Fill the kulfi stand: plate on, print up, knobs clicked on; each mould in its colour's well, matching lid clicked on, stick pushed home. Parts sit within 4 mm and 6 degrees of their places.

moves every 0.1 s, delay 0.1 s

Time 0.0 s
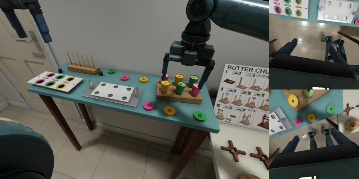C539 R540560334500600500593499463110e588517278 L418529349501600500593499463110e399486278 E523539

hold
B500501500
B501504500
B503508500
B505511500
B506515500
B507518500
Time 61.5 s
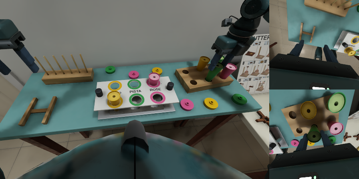C550 R582577346500600499597500525043e621528282 L418557315499600500599501513068e371521259 E500550

R471468488500502500500
R461474484e491484508
R457480483499502500500
R455485482
R454488482500502500500
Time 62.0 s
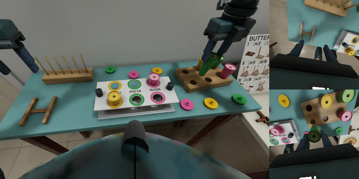C550 R564563338501600499598500522043e617521286 L418557315499600500599501513068e371521259 E500550

R454490481500502500500
R453492481500502501500
R453494481500502501500e477486516
R453495481499502500500
R453497481500502500500
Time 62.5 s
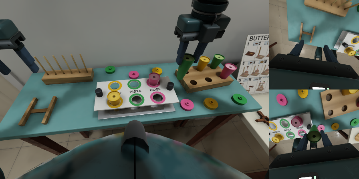C550 R538558328501600500598499518043e606515294 L418557315499600500599501513068e371521259 E500550

R453500481500502501500
R453502482500502501500
R453505481500502500500
R455509482
R461514484e468497512
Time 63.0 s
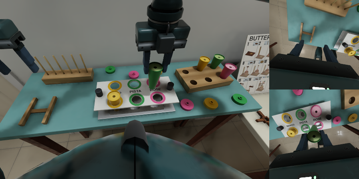C550 R512559316501600500599499515043e588511304 L418557315499600500599501513068e371521259 E500550

R472517489500501501500
R485515494
R494511498
R499505500
R500501500
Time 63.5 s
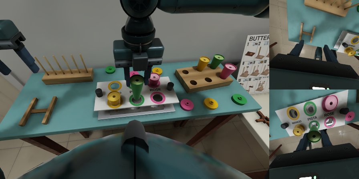C550 R502567312500600500599500514043e577512308 L418558315499600500599501513068e371521259 E500550

hold
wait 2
R501504500
R501509499
R500517499
R500523500
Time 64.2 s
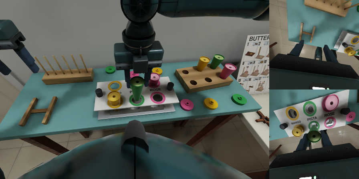C550 R502569312500600500599500514043e577513308 L418558315499600500599501513068e371521259 E500550

R501525500
R500523500
R500518500
R500513500
R500508500
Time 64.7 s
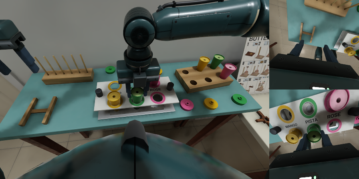C550 R502581312500600500599500514043e577519310 L418558315499600500599501513068e371521259 E500550

R500505500
R500503500
R500501500
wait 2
R500501500500500500519
hold
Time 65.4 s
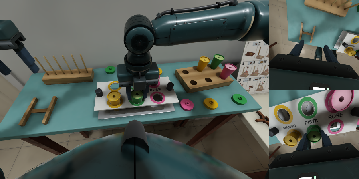C550 R502584312500600500599500514043e577521311 L418558315499600500599501513068e371521259 E500550

hold
hold
hold
hold
R500494500e500492498
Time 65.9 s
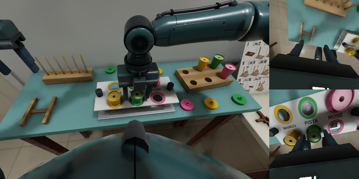C550 R502584312500600500599500514062e577521311 L418558315499600500599501513068e371521259 E500550

R500484500e500489497
R506476504500499500500e507488495
R517470512
R529472520500499500500
R539480525500498500500
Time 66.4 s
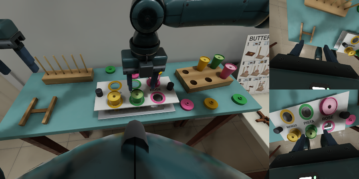C550 R507572316500600500599500515062e580515308 L418557315499600500599501513068e371521259 E500550

R544488528500498500500
R545492529500498500500
R545496530500498499500
R546498530500498499500e523503486
R546500530500498499500
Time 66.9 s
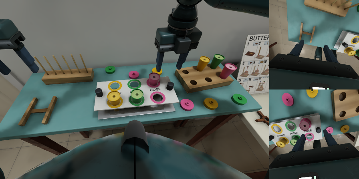C550 R531567332500600499598500519062e598517301 L418557315499600500599501513068e371521259 E500550

R546501530500498500500
R546503530500497500500
R546505530
R546506530501498499500
R545508530501498499500e505505497
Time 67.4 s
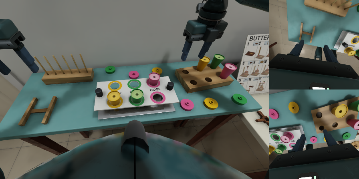C550 R557568349500600499597500523062e607521295 L418557315499600500599501513068e371521259 E500550

R543511529500498500500e502504499
R540513527e500505501
R532514521
R519513513
R508510506
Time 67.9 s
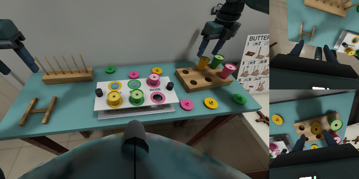C550 R578575363500600499597501525062e608524295 L418557315499600500599501513068e371521259 E500550

R502505502
hold
hold
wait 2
R499505500
R499510500
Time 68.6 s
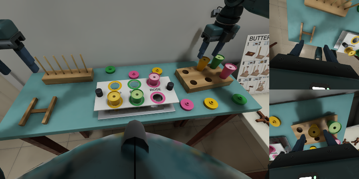C550 R579577364500600499597500525062e608526295 L418557315499600500599501513068e371521259 E500550

R500514500501500499500
R500516500
R500513500500500500500
R500508500
R500503500
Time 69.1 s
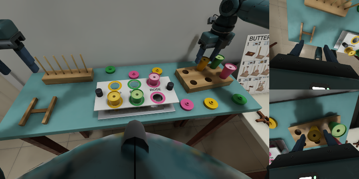C550 R578584364501600500597499525062e609529295 L418557315499600500599501513068e371521259 E500550

hold
hold
R500500500500500500477
hold
hold
hold
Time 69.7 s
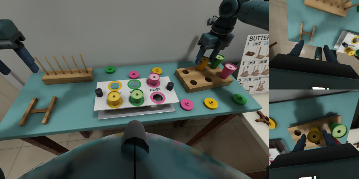C550 R578585364501600500597499525053e609529295 L418557315499600500599501513068e371521259 E500550

hold
hold
R500495500500500500495
R500486500
R497475500
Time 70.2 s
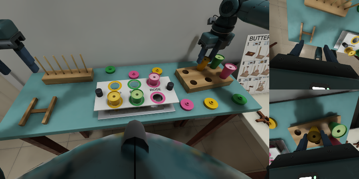C550 R579583364501600500597499525043e609529295 L418557315499600500599501513068e371521259 E500550

R493467498
R482466494e495483501
R468470489500501500500e492482503
R458476486500502500500
R453481484
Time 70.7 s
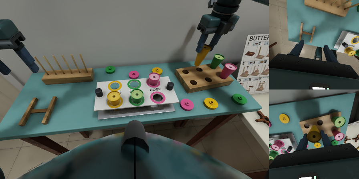C550 R568567360501600500597499524043e607521296 L418557315499600500599501513068e371521259 E500550

R452485483499502500500
R451488483
R451491484500502501500e481490510
R451492483500502501500e479489510
R451493483500502500500e476491511
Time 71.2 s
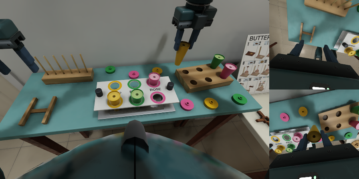C550 R541560351501600500598499520043e598516300 L418557315499600500599501513068e371521259 E500550

R450495483500502500500e473493512
R449496483e470493512
R450497483500501501500e468493511
R450499483500502500500e466494510
R450501483500502500500e463495509
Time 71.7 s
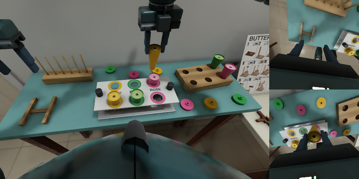C550 R514558341501600500599499517043e582512307 L418557315499600500599501513068e371521259 E500550

R450503483e463497507
R451505483500502501500e462499506
R454509484e462502505
R457514485e464504503
R468516489
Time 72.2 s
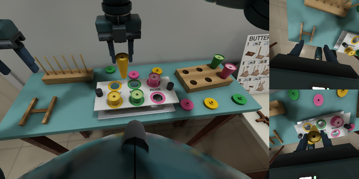C550 R487561331501600500599499514043e561511310 L418557315499600500599501513068e371521259 E500550

R483515494500500500500
R494511498
R498505500
hold
R500500500
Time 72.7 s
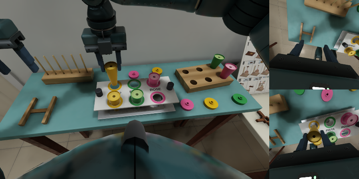C550 R480567328501600500599499514043e553513311 L418557315499600500599501513068e371521259 E500550

hold
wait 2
R500503500
R500509500
R501517500
R501523500
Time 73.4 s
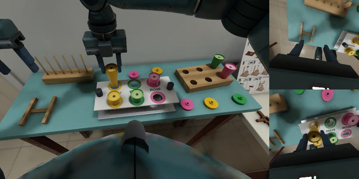C550 R480570328501600500599499514043e553514311 L418557315499600500599501513068e371521259 E500550

R500525500
R500524500
R500518500e501505501
R500512500
R500508500
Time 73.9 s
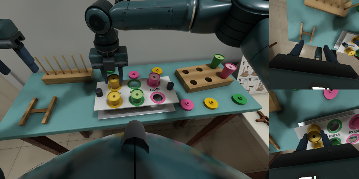C550 R480582328501600500599499514043e553520313 L418557315499600500599501513068e371521259 E500550

R500506500
hold
hold
R500501500500500500519
hold
hold
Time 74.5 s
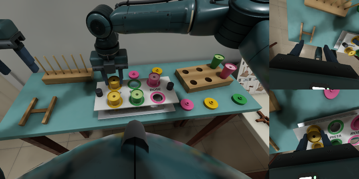C550 R480584328501600500599499514045e553521313 L418557315499600500599501513068e371521259 E500550

hold
hold
hold
R500495500
R500485500
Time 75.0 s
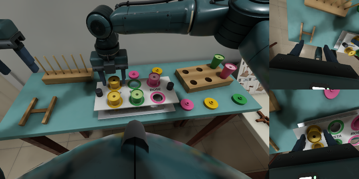C550 R480584328501600500599499514062e553521313 L418557315499600500599501513068e371521259 E500550

R507477501
R518473503
R532474505500499500500
R543480507
R549487509500499500500e544494493
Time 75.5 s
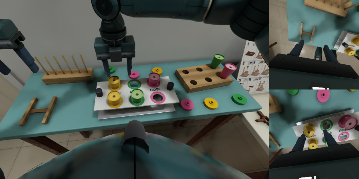C550 R488572330501600500599499515062e561516312 L418557315499600500599501513068e371521259 E500550

R551492510500498500500e544495490
R551494509
R552496508499498500500
R552497509
R552499509500499499500
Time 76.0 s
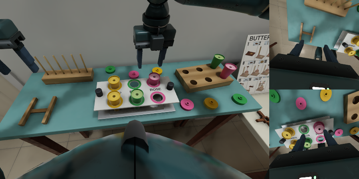C550 R516567335500600500598500518062e586515306 L418557315499600500599501513068e371521259 E500550

R552499509500499499500e535503481
R552500509500498500500e532502480
R551501509500498500500
R552502509
R552503509500499499500
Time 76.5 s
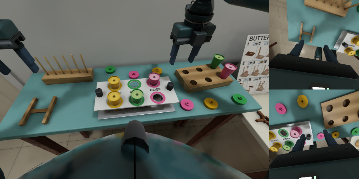C550 R545567340500600500598500521062e605518296 L418557315499600500599501513068e371521259 E500550

R552503509500498499500
R551504509500498500500e519506481
R551505509e517504481
R551506509500499500500
R551507509
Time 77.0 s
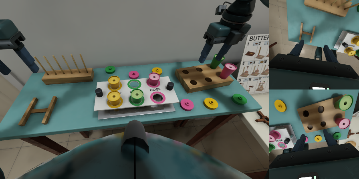C550 R574569346500600500597500523062e617522285 L418557315499600500599501513068e371521259 E500550

R550510509500499499500
R546512508
R535512506
R521511504
R510508502
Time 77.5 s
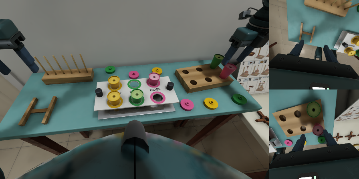C550 R599575350500600499597500525062e622527280 L418557315499600500599501513068e371521259 E500550

R504504500
R501501500
hold
R499500500
hold
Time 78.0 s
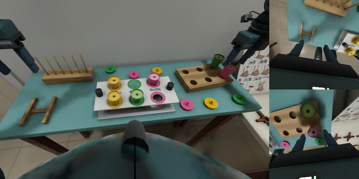C550 R602577351500600499597500525062e623528279 L418557315499600500599501513068e371521259 E500550

hold
hold
R499509500
R498517500e500502501
R499518500
R499513500
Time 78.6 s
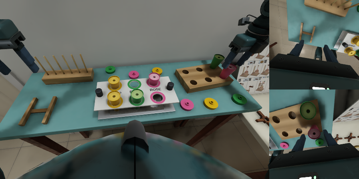C550 R601581351500600499597500525062e623528279 L418557315499600500599501513068e371521259 E500550

R500508499
hold
hold
hold
R500500500500500500477
hold
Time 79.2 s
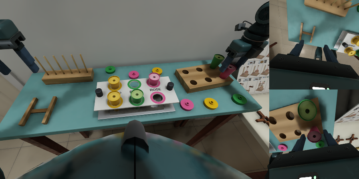C550 R601585351500600499597500525062e623529279 L418557315499600500599501513068e371521259 E500550

hold
hold
hold
hold
R500495501500500500495
R500487501
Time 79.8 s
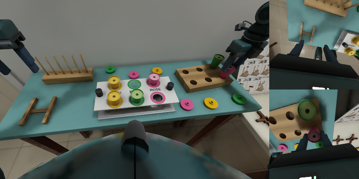C550 R601585351500600499597500525043e623529279 L418557315499600500599501513068e371521259 E500550

R497477499
R494471497
R485470493500501500500
R471474487
R461478483500501500500e498489500
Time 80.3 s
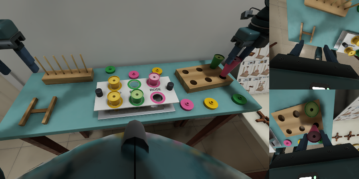C550 R597573349500600500597500524043e622526279 L418557315499600500599501513068e371521259 E500550

R457483482499502500500e496489503
R456486481499502500500e495492505
R455488480500502501500e494492506
R454490480500502501500
R454491480499502500500
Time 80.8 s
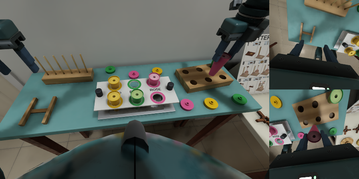C550 R574563339501600500598500521043e620521281 L418557315499600500599501513068e371521259 E500550

R454493481499502500500
R454494481500502501500
R454495480500502501500e483488515
R454497479500502501500e480487516
R454500479500502500500e476488518
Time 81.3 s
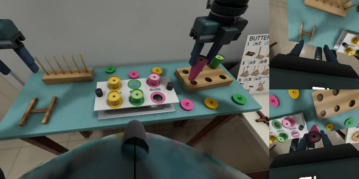C550 R549559328500600500599500517043e612516289 L418557315499600500599501513068e371521259 E500550

R454502480500502500500
R456506482
R462512484500501501500
R472515488
R485514493
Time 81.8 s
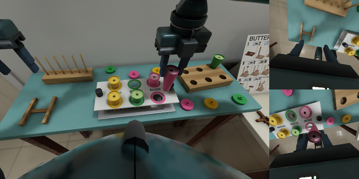C550 R525562317500600500599500514043e598511299 L418557315499600500599501513068e371521259 E500550

R494510497
R499505499
hold
hold
hold
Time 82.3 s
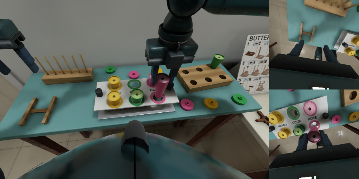C550 R521567314500600500599500514043e595513301 L418557315499600500599501513068e371521259 E500550

hold
R500504501
R501510501
R501518500e499506502
R500524500e500506502
R500525500e499509503
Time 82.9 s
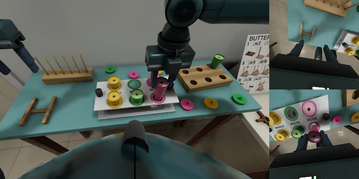C550 R521573315500600500599500514043e595514301 L418557315499600500599501513068e371521259 E500550

R500523500
R500518500
R500512500
R500508500
R500506500
